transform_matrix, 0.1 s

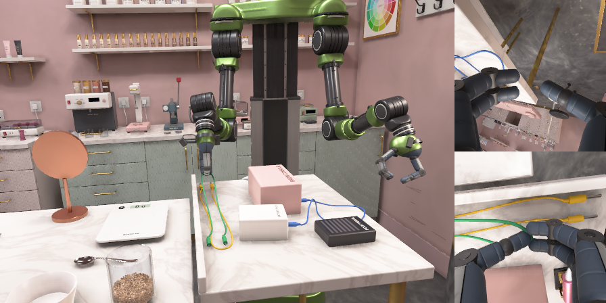R 554 -267 81, -3 -2 -100, -98 -19 3, 0, tips 0 -8 129, 12 4 131, -12 4 131. L 600 314 71, 43 -36 -83, 25 93 -28, 24, tips 0 21 130, 12 -20 131, -12 -20 131. Base. Camera 1537 -113 401, -97 -8 -24, -8 100 -3
right matrix: 0.194 -0.981 -0.027 0.554 -0.981 -0.193 -0.023 -0.267 0.017 0.031 -0.999 0.081; gripper: 0.000; thumb: 0.000 -0.008 0.129; index: 0.012 0.004 0.131; middle: -0.012 0.004 0.131
left matrix: -0.867 0.247 0.432 0.600 0.086 0.929 -0.360 0.314 -0.490 -0.275 -0.827 0.071; gripper: 0.024; thumb: 0.000 0.021 0.130; index: 0.012 -0.020 0.131; middle: -0.012 -0.020 0.131
base: 0.000 0.000 0.000

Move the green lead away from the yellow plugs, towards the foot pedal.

right matrix: 0.195 -0.981 -0.024 0.555 -0.981 -0.194 -0.024 -0.266 0.018 0.028 -0.999 0.086; thumb: 0.000 -0.002 0.126; index: 0.012 -0.001 0.128; middle: -0.012 -0.001 0.128
left matrix: -0.867 0.247 0.432 0.600 0.086 0.929 -0.360 0.314 -0.491 -0.275 -0.827 0.071; gripper: 0.023; index: 0.012 -0.020 0.130
